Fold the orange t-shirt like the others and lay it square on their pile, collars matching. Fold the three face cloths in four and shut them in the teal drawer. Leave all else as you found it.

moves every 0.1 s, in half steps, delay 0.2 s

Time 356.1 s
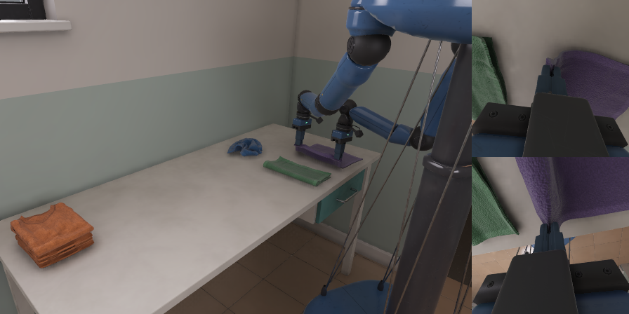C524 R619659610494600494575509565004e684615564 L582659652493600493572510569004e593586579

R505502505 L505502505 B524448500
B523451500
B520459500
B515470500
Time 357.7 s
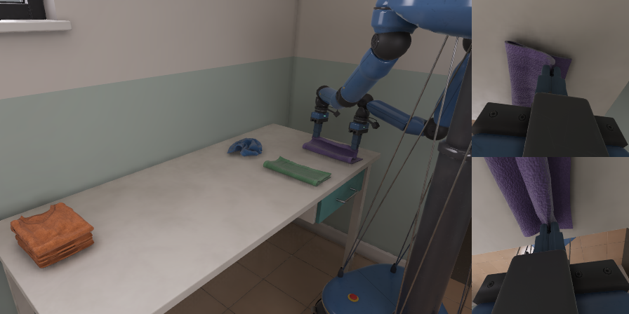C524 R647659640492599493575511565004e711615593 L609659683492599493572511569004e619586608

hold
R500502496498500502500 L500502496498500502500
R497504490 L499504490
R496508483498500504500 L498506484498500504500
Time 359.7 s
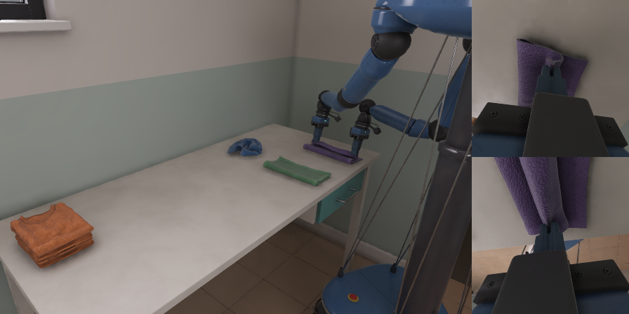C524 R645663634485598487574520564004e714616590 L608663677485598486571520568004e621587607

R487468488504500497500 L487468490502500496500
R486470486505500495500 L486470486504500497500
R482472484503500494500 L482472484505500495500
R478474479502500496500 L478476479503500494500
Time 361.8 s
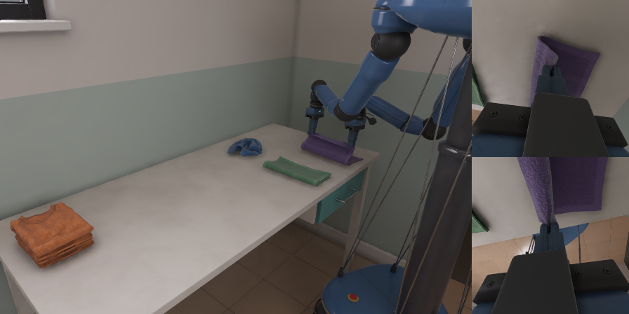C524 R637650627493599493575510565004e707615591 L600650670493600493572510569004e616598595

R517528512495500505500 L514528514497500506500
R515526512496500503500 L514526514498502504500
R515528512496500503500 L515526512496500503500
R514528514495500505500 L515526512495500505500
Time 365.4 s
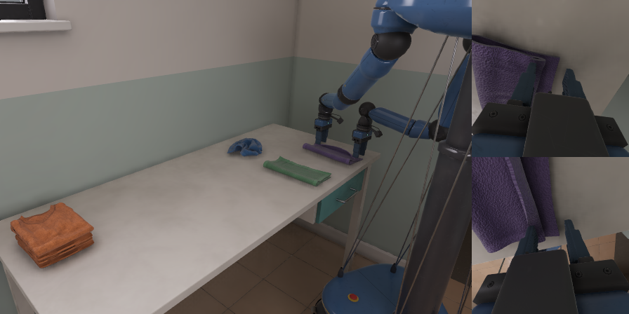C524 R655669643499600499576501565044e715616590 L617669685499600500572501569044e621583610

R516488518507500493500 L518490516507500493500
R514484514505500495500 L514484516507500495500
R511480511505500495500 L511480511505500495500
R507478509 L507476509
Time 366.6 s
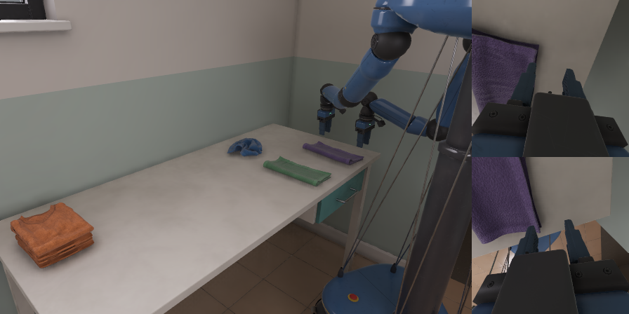C524 R659656648506600506575492565044e713615591 L622656690506600506572492569044e622586608

R498494498
hold
hold
hold
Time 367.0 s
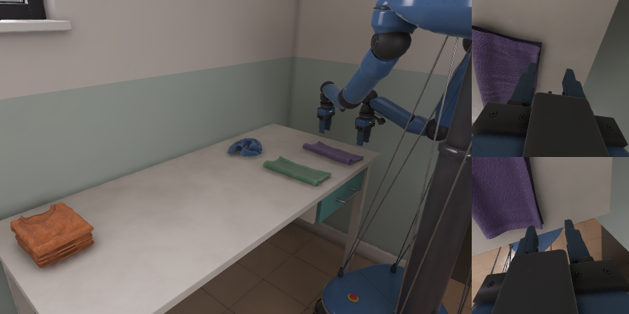C524 R658654647506600505575492565044e712615592 L621654690505600505572492569044e621587607

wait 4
L500500500 B501501503
B504504512
B508509526
R496500500500500500500 L496502500500500500500 B512514540
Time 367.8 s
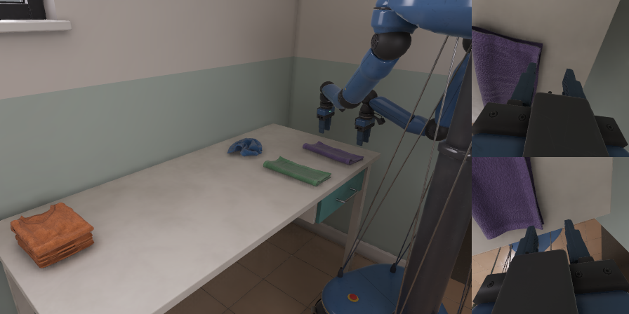C524 R658654647506600505575492566044e712615592 L620654689505600505571493570044e621587607

B515519551
B518522559
B520524566
B520526571
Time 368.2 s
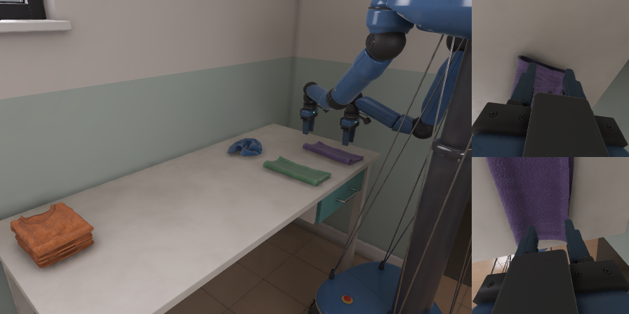C524 R635654645504600506566493575044e699615597 L593654683504600506562493578044e607587602

B520526572
B519525570
B519524566
B517522560
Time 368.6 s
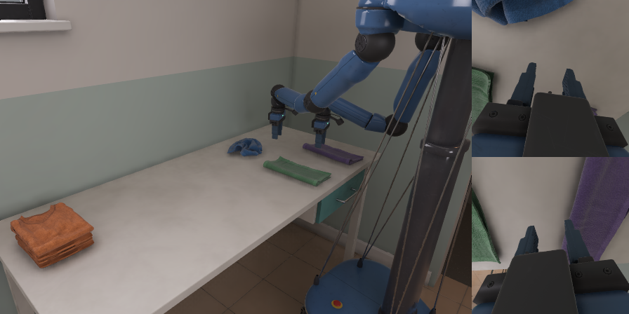C524 R599654636503600507548493588044e673615603 L550654663503600507543493590044e582587588

B515518551
B511514540
B508509527
B504504513
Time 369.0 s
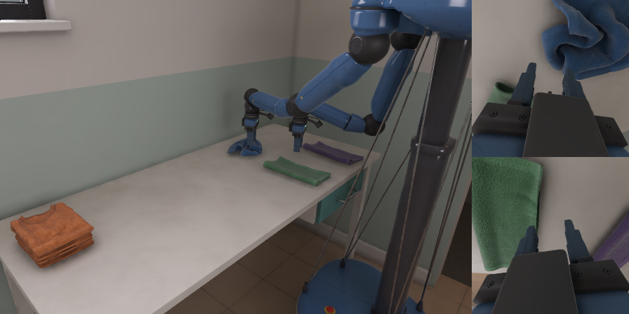C524 R572654623503600507532492595044e650615603 L519654641502600507527492596044e563587571

hold
hold
hold
hold
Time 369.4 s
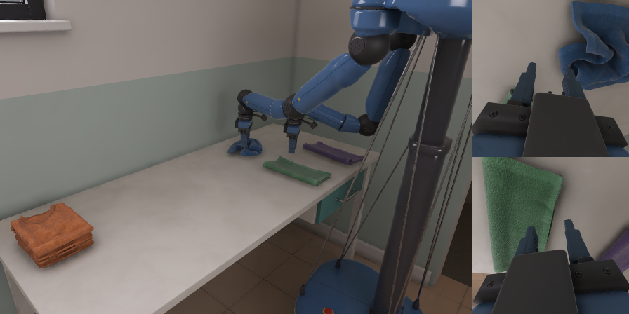C524 R568654620502600507528492596044e643615603 L514654636502600507523493597044e558587566

hold
R491496509500502502500 L496498498500508502500
R485494522500504504500 L496494500500518504500
R482490534500506504500 L494490499500526504500
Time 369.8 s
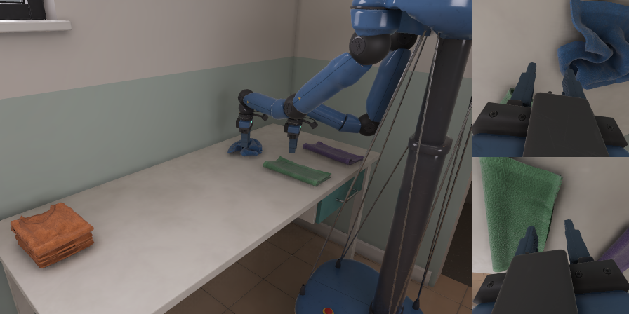C524 R568654620502600507528493596044e643615603 L514654636501600507524493597044e559587566

R477488539501506506497 L492486499499532506500
R472488543501506506500 L490486499499534506500
R470486543501506506500 L488488499499536506500
R471486541501508506500 L486488498499536506500
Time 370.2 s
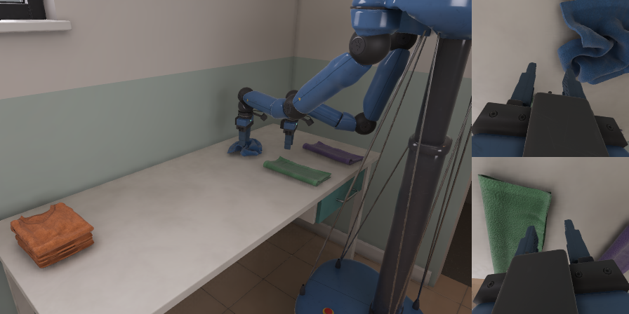C524 R563652628498600507533494594044e640615604 L512652636499600507544495589044e558587566

R471486541501508508500 L488486499497534506500
R472486543499508508500 L490486501497534506500
R472486543499508506500 L490486503499534508500
R472486543501506506500 L488486500499534508500
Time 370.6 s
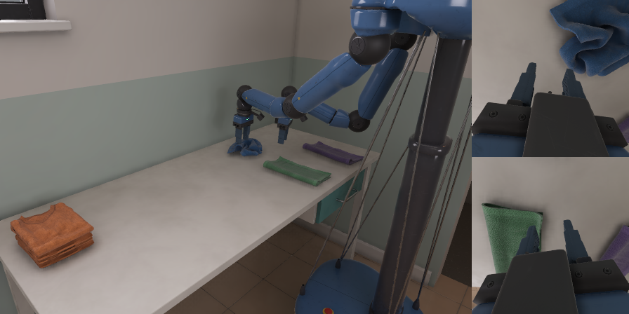C524 R557649638493599508538495592041e634613608 L509649635496600506567498574044e558587566

R471486541501506506497 L488486500499536506500
R471484541501508506500 L488484502499536506500
R471484541501508508500 L488484502499534506500
R470486543501506508500 L488484502499534506500
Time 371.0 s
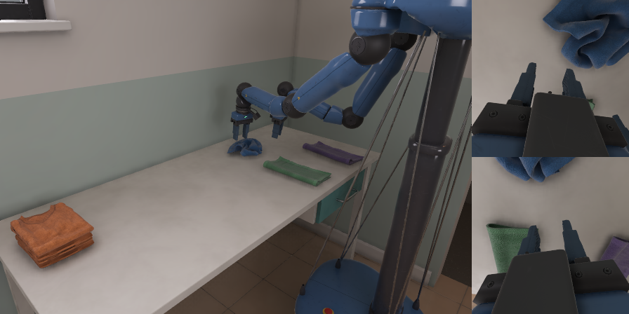C524 R550646647489599508544497590038e628611612 L507646636493599507585502553044e558586566

R470486543501506506500 L490484503499534506500
R473484541501508506500 L489484505499534508500
R471484541501508506497 L487486504497534508500
R470484543503506506500 L487486504497534508500
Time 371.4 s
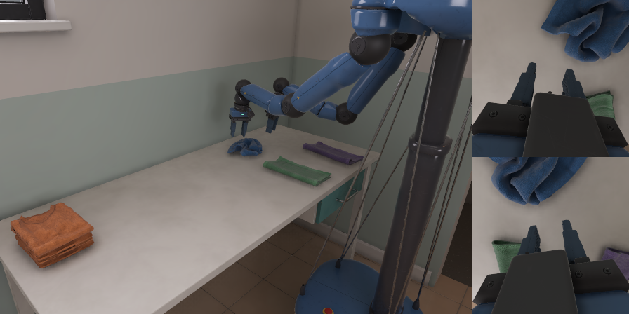C524 R544643657485598509549499587038e623608617 L504643636490599509596507529044e557586566

R472484543503506504500 L487484504497534508500
R471484541503506504500 L485484504497534508500
R470482543505508507500 L485484504497534508500
R470482543505508507500 L485484504497534508500
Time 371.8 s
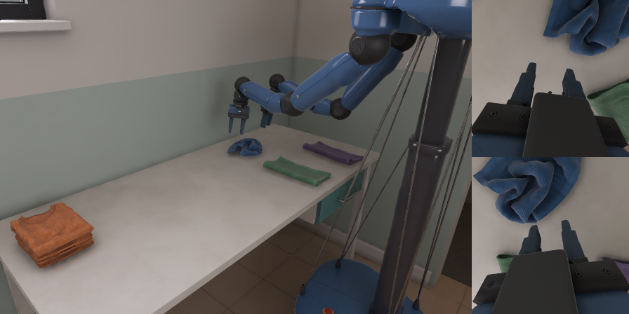C524 R537639666481598512553500585035e617604622 L501639638487599510599513502044e556585567

R471482541503506504500 L485482504497534508500
R471482541503506504500 L485482504497534508500
R471482541503506506497 L485482504497534508500
R471482541503506506500 L485482506497536508500
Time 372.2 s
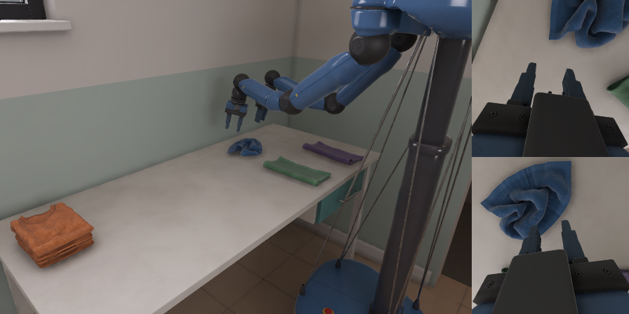C524 R531636676478596516558499582035e612599627 L498636639484598512595519475044e555583568

R471482541505508505500 L485482506497536508500
R471482541505508505500 L485482506497534508500
R469480540503506506500 L483482506499534508500
R469480540503506506500 L483482506499534508500
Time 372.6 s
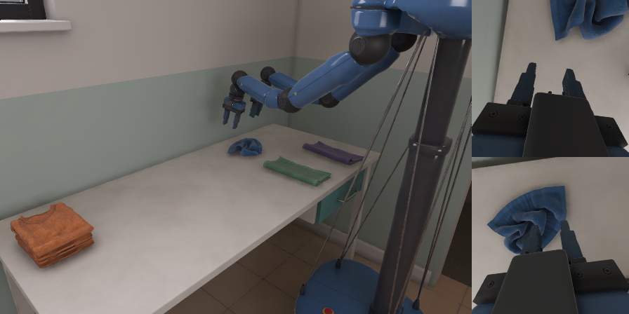C524 R524632685476595520562499578032e606593632 L494632640482597514583523450044e554582568

R471480541503506504500 L485482506497532508500
R478484532503506504500 L489486505497526508500
R485490520 L492490503498518504500
R493494509 L496494501500508502500
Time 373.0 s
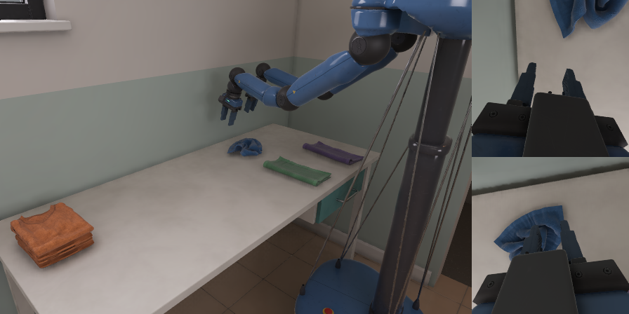C524 R518628695473593524566500575032e601586637 L491628642480596518567527430044e552580569

hold
L502500498500500500500
hold
L500498500
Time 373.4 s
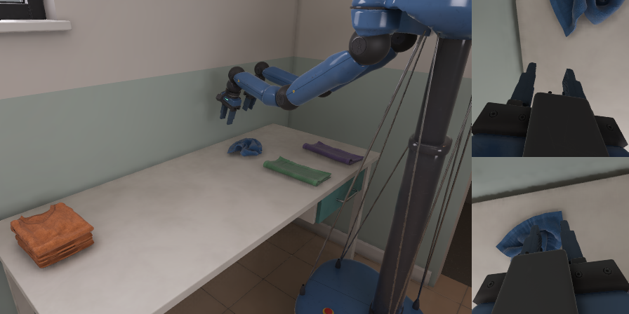C524 R516627696472593525566500575032e599583639 L490627642479596518562527427044e551579569

hold
hold
R502500498
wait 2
R500500500
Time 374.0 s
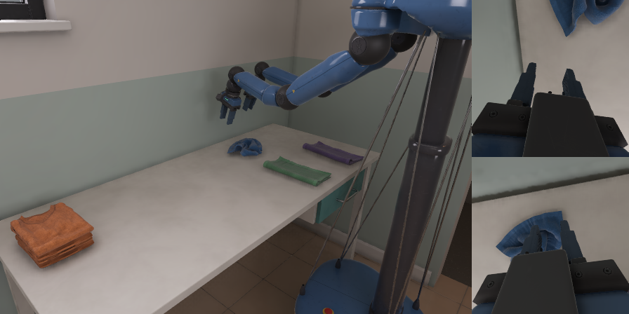C524 R516627696472593525566500575032e599583639 L490627642480596518562527426044e551579569

hold
R500502500 L500504500
R500512500e500516498 L500514500e500514500
R500526500e500532498 L500526500e500530500
R500540500e500542498 L500538500e500542500
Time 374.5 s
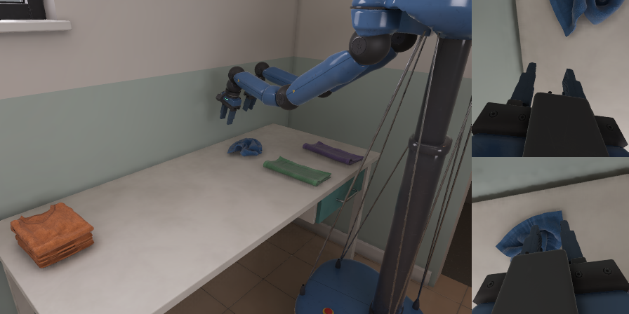C524 R516627696472593525566500575032e599583639 L490627642480596518562527426044e551579569

R500548500e502546498 L500548500e500544498
R500554500e502546498 L500554500e502544498
R500550500e502544498 L500550500e500544498
R500542498e500544498 L500540498e500544500
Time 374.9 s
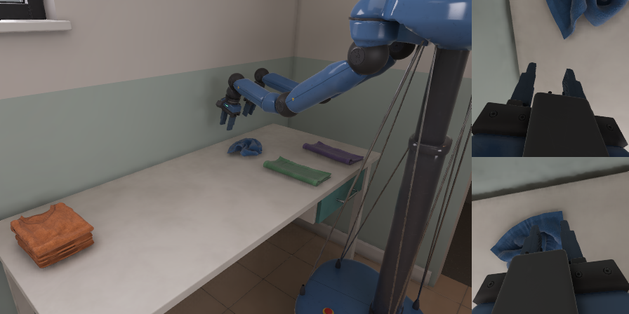C524 R516636696472593525566500575032e599592638 L490636642480596518562527426044e551588569

R500540498e500544498 L502540498e500544500
R500540500e500544498 L500540500e500542500
R502542500e502544500 L500542500e500542500
R502542500e502542498 L500542500e500542500
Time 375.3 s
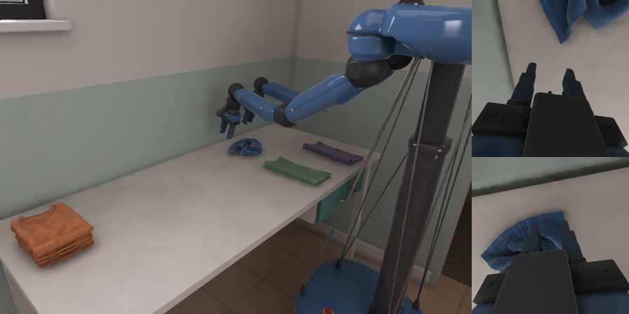C524 R516647696472593525566500575032e599601638 L490647642480596518562527427044e551597569

R500540500e500542498 L500540500e500542500
R500530500e500542500 L500530500e500542500
R500516500e500530500 L500516500e500528500
hold
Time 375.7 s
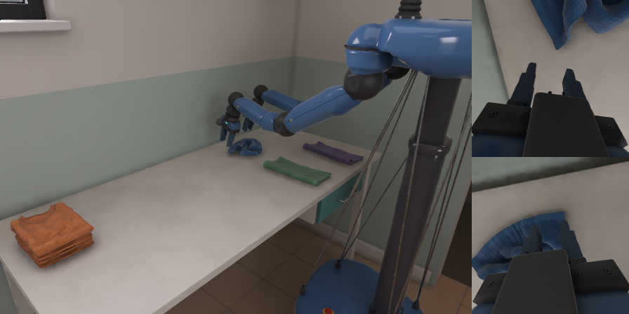C524 R516656696472593525566500575032e599611638 L490656642480596518562527427044e551607569

hold
L502500498
hold
hold
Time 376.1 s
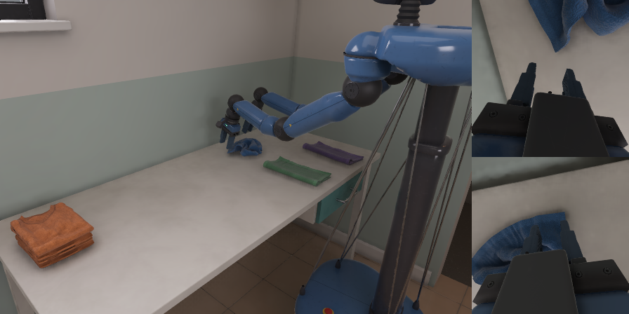C524 R516658696472593525566500575032e599615639 L489658642480596518562527427044e551610569

L500500502502492498500
L501498504504482497497
L503494508509474495500
L503494510511468495500
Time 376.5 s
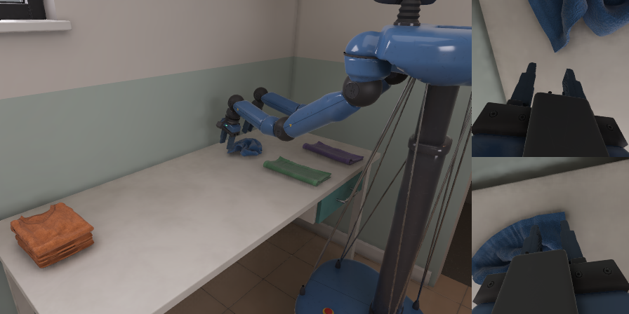C524 R516658696472593525566500575032e599614639 L490658642480596518564527428044e551610569

R500500502 L503496510509466493500
L503498510509466493500
R502500502 L501498510511466493500
R502500502502500502500 L503498510511466493495
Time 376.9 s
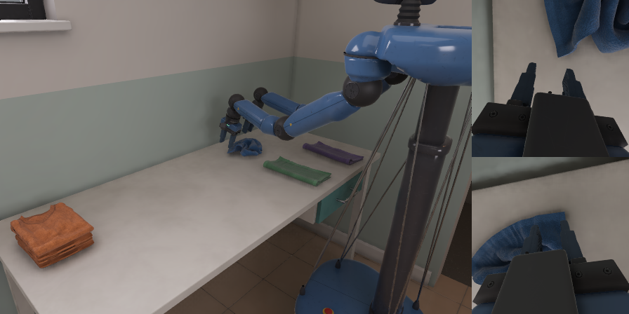C524 R516658697472593525566500575032e599614639 L490657644479596520580528447044e551610570

L503498508511466493500
R500500502 L503498510511466493500
L503498510511466493500
R500500502 L503498510509466493500
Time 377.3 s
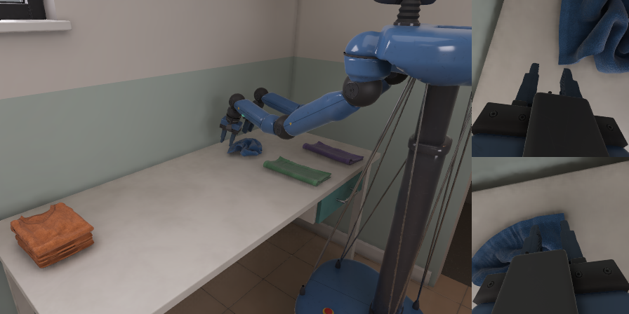C524 R516659697472592525566500575032e600615639 L490657647479595522592527472036e551609570

R500502504 L505500511509466493500
L505500511511466491497
R502500502 L505500511513468492500
R500502504 L502500512513468492500
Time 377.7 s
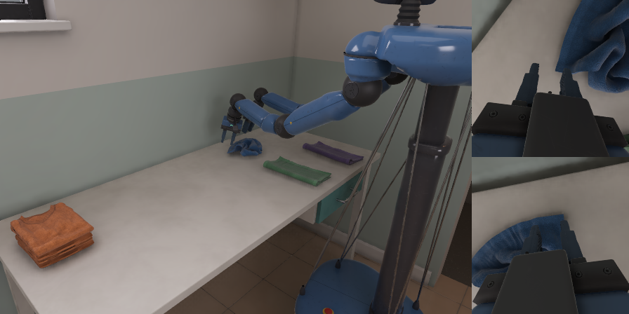C524 R516659698472592525566500575032e599614639 L491657649478595524597523500036e552609571

R500504504 L504502513511468489496
R500504504 L505502511511466489500
R500504504 L505504511511466489500
R500506504 L507506511513468490500
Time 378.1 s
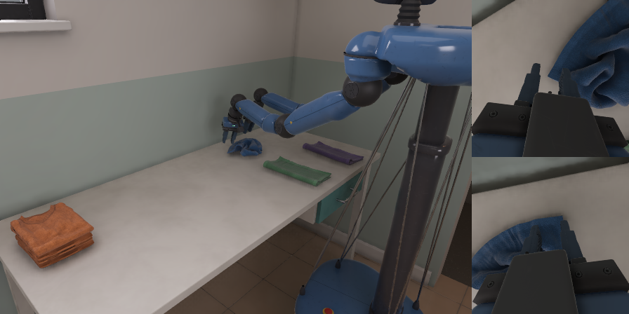C524 R516660698471592525566500575032e599614640 L492657652479594527595514526032e552608572

R500506504 L505506511513470492500
R500508504 L505510509509472493500
R500516504 L503520506505478495497
R501522504 L503530504502486498497
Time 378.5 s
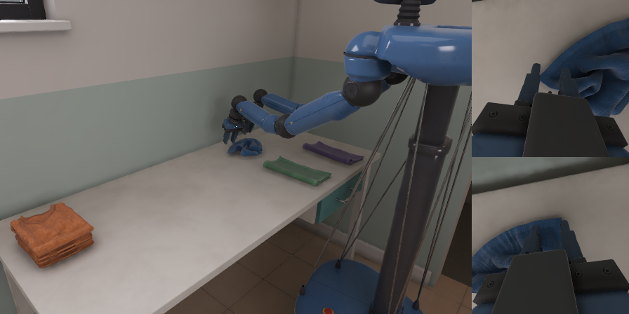C524 R516661699472592525566500575032e599613640 L493659654479593530586503551032e553609572

R500524504 L504534500500492500497
R498526502 L504534497500494500497
R498520502 L505526495
R498512502 L505516495
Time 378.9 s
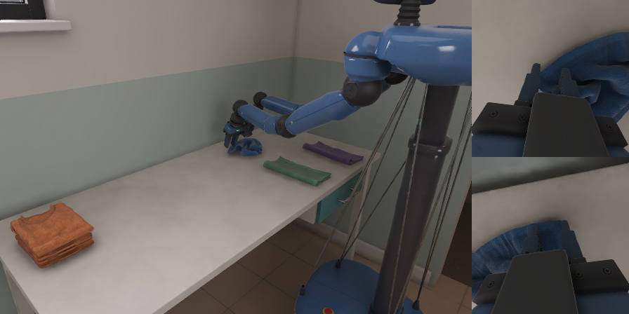C524 R516666700472593525566500575032e599613641 L494665655477593529579500561031e554609573

R500506500 L502508496
hold
hold
R500498500
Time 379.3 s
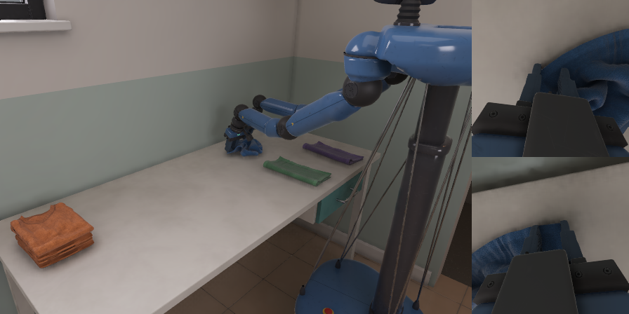C524 R515669701472592525566500575032e598612641 L495669654477593529578500562029e554610572

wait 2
R500500500 L500500500
R498502498 L502504502
R496502498 L504506502
R496502498 L502506500
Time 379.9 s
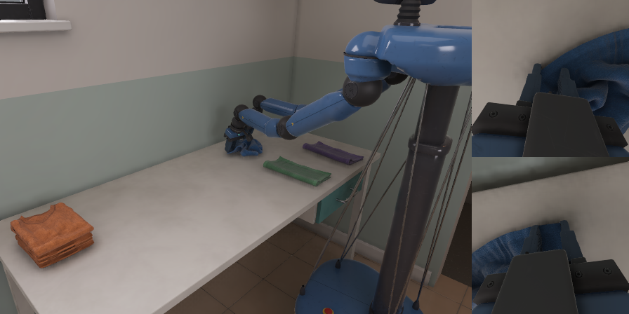C524 R515669701472592525566500575032e598612641 L495669654477593529578500562029e554610572

R498502500 L500506500
R500502502 L498506502
R500504502500500500496 L498504504500500500496
R498506502 L500504502
